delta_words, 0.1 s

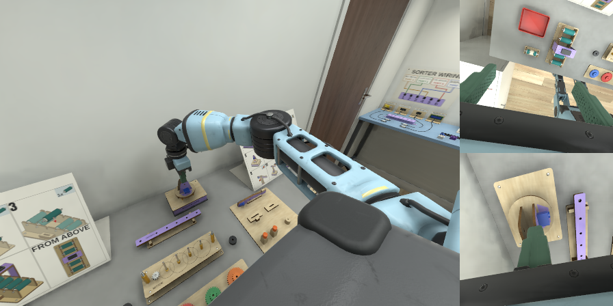R -183 453 471, 0 100 1, 56 1 -83, 0. L -518 163 -63, 0 100 0, 80 0 60, 110. Base. Head -37 35. Camera 580, 0 57 82, 100 0 0

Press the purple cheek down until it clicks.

R down 2 tipaway 0 L left 1 up 1 away 2 B500500500
